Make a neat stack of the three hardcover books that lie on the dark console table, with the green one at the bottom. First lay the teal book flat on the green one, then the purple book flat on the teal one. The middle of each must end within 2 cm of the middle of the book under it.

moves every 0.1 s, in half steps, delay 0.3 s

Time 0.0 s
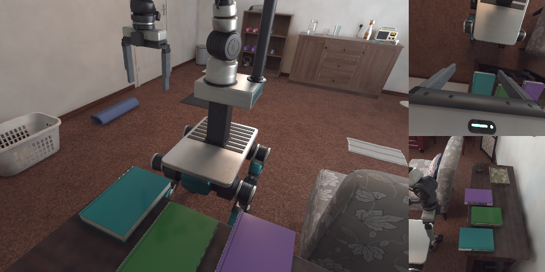C533 R457572438500600500591500458128e511459494

hold
R497508497496502499500
R494522492491508496500
R489542485481514492500
R484560478472520488500
R483574476466524486500
R481580475463528483500
R483584476461530483500
R483582478458532484500
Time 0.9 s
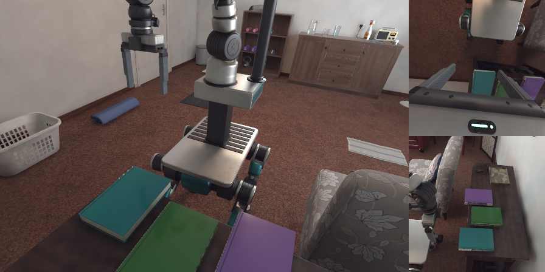C533 R456578435504599490587492452128e507460492

R486582480458532484500
R487580483458532484500
R489578483458532484500
R491574484458532484460
R495572487458532484460
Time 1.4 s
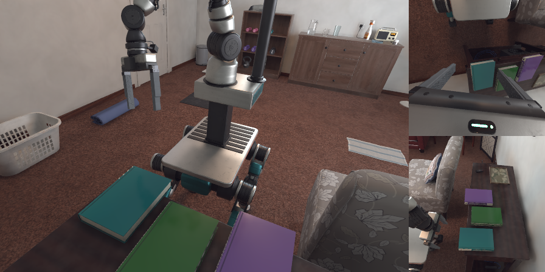C533 R453594431511592463575468442128e493464491

R497568487458532484460
R501566486458532484461
R502564484458532486500
R505562485458532486500
R504560484460532487500
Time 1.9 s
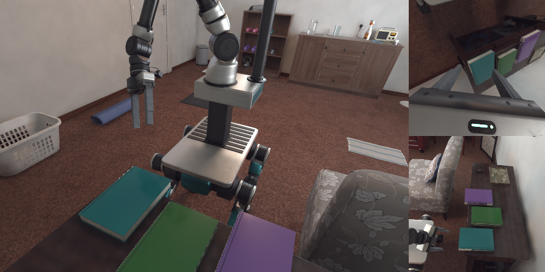C533 R452609428510577437557444440077e470476499

R507558485460534487500
R508556483460534487500
R512554484460534485500
R515552481460534485500e421666540
R517548477460532485500e434676538
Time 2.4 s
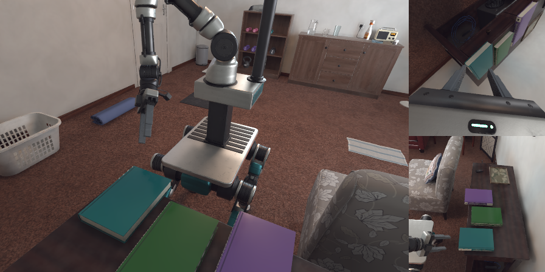C533 R454620424502556417538423448066e449498508

R520546474460534487500e447688537
R523542470460532487500
R525540469460534485500
R526536465462532485500
R529532461462532485500
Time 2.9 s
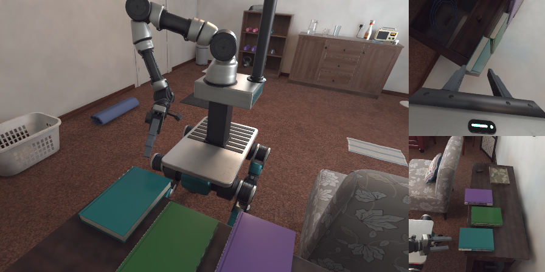C533 R457630420487533407520408465066e436532514

R528528457464530488500
R525524452468528489500
R517520444472524489500
R506516436477520493500
R493512431483516494500e520568439
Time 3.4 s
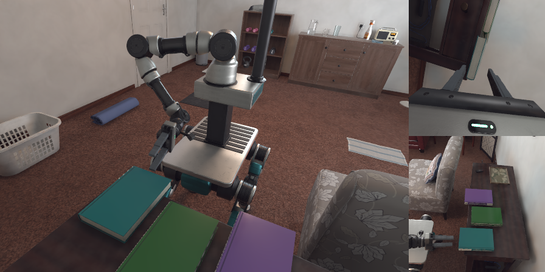C533 R462637413469511406506401487066e437567515

R483508429e509530432
R477504437
R479500448
R485500466
R492500480
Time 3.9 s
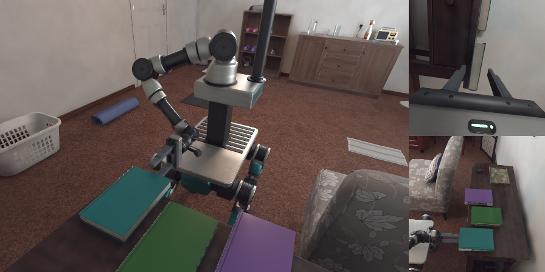C533 R462639400458500409500400500066e440581505

R496500491
hold
hold
hold
R500500500500500500460
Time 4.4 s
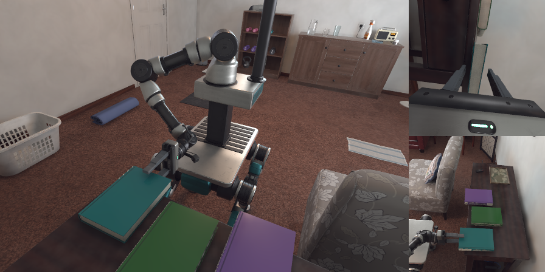C533 R460639394458500409500400500066e440580502

R500500500500500500460
R500500500500500500460
R500500500500500500465
hold
hold
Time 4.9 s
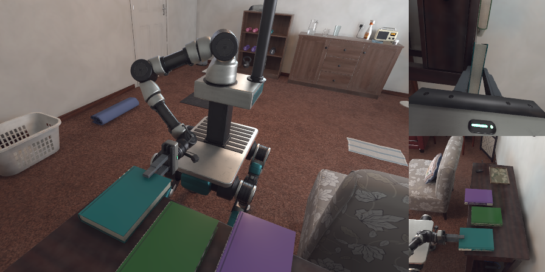C533 R459640394458500409500400500032e440580502

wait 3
R500494500
R500480500
R502460498
R514436491
R530418478
R552416460e499480440
R572428446e506484401
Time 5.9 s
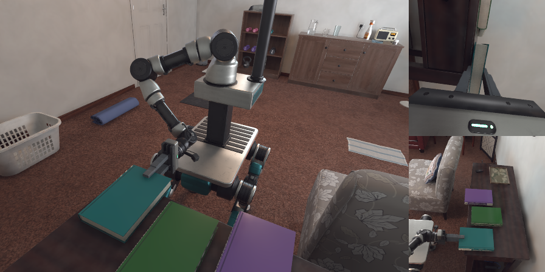C533 R460638394458503409499400497032e440578502

R591450434e521500371
R602472429e536522369
R609488426e550530362
R609498424e560540370
R607502426491496504500e565544384
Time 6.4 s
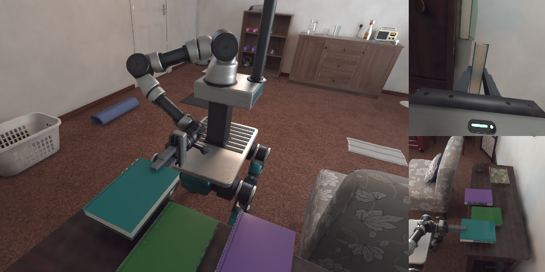C533 R469625387457503410499400497032e439573491

R600502430e567536392
R587502440e566522400
R575500449e558514417
R556500461
R539498472
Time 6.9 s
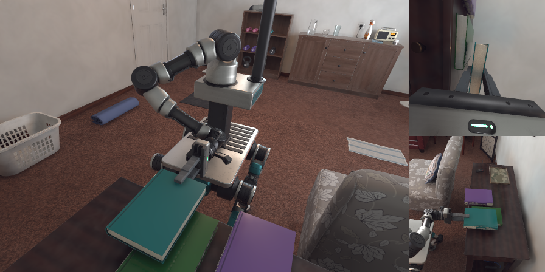C533 R491625372458502409499400498032e452580463

R522496484
hold
hold
hold
R500494500493500505500
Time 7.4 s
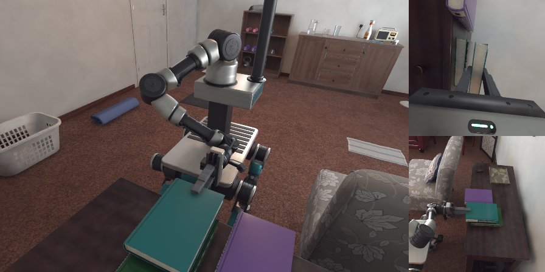C533 R501626365458502409499400499032e458582456

hold
hold
R500504500493502503500
R500514500
R500522500
R500524500493500503500
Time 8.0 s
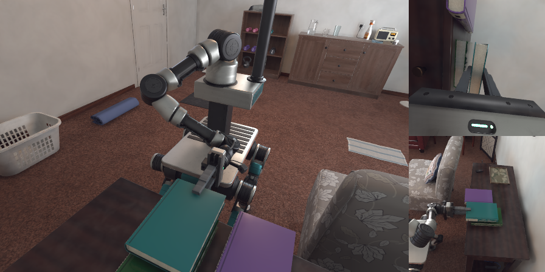C533 R501626365459501409500400499032e458582455

R500520500
R500516500
R500510500
hold
hold
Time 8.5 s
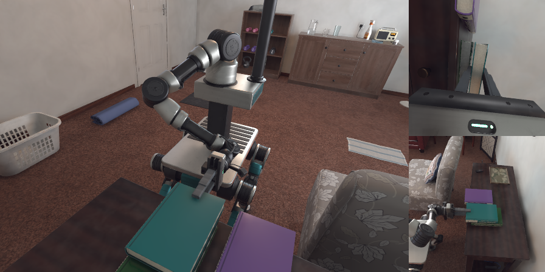C533 R501630365458500409500400500032e460585455

hold
hold
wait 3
R500500500500500500514
hold
hold
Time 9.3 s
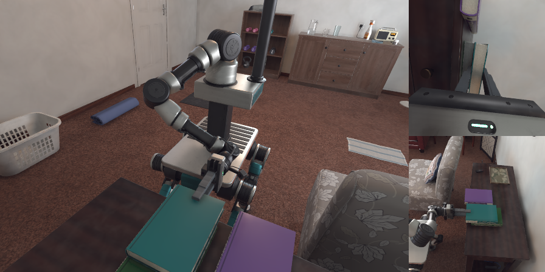C533 R501632365458500409500400500032e461586455

hold
hold
R507500514
R514500530
R523498550
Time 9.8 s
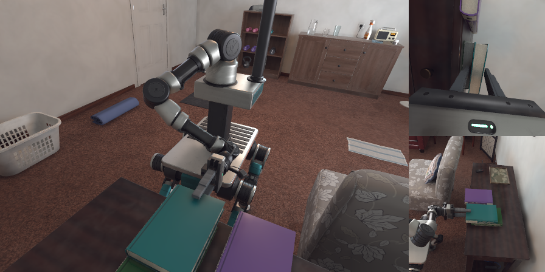C533 R501632365458500409500400500046e460586455

R529496564
R526478557
R518460539
R504454509
R492464482
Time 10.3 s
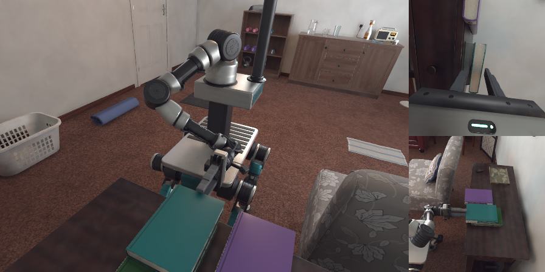C533 R505631374458500409500400500046e461587456

R484480464
R480490454
R478496452e494488499
R476496452500500500500e494490501
R477498456
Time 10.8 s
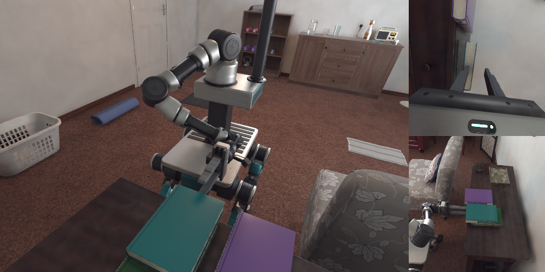C533 R504625372458500409500400500046e459584455

R480500463
R488500473
hold
hold
hold
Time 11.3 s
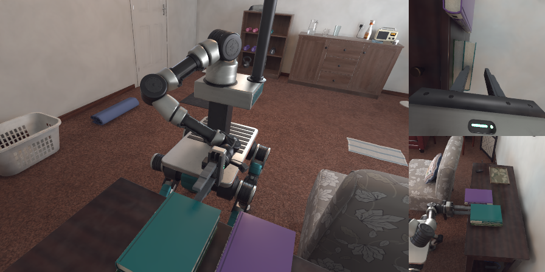C533 R501625364458500409500400500046e458582455

hold
R515504514
R533508528500498500520
R563520539500496500500
R583532539500492500500
R598550518500490500500e562542461
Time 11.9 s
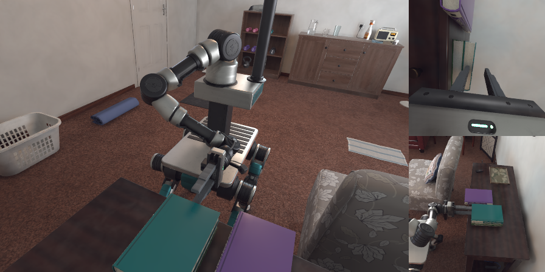C533 R501625364458500409500400500047e459582454

R604562493500488500500e576534445
R608564467500486500500e585532441
R611558453500484500500e588528444
R615542446500484500500e593508435
R616526442500484500500e590500438
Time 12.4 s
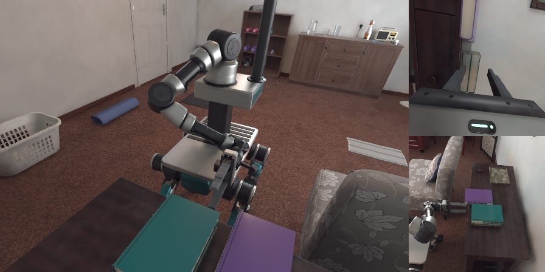C533 R517633368463500407500400500066e470590447

R604512437502486500500
R586504437502490498500
R559502446
R538500457500496498500
R520500474
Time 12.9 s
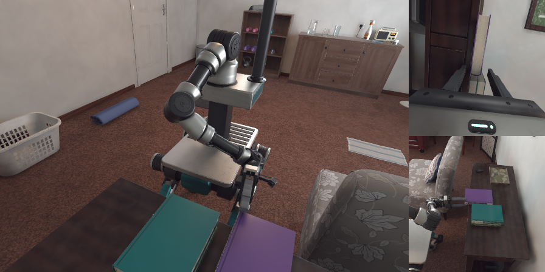C533 R537639358472499404500400501066e485591438

R509500486500498500500
R505500495
hold
hold
hold
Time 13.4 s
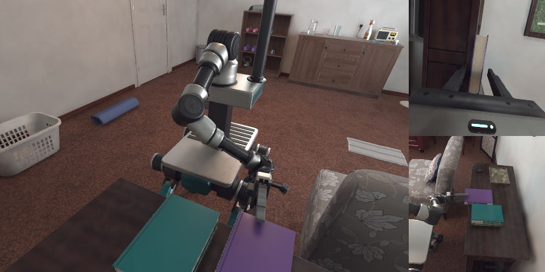C533 R545639350474500403500400500066e491591434

R500500500500500500460
R500500500500500500460
R500500500500500500460
R500500500500500500467
hold
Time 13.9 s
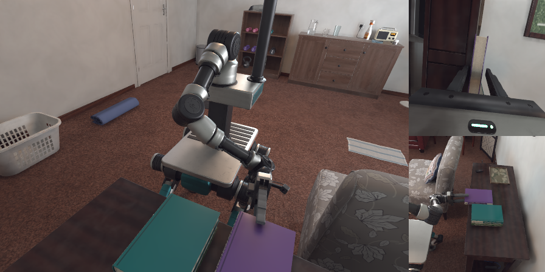C533 R545639350474500403500400500043e491591434

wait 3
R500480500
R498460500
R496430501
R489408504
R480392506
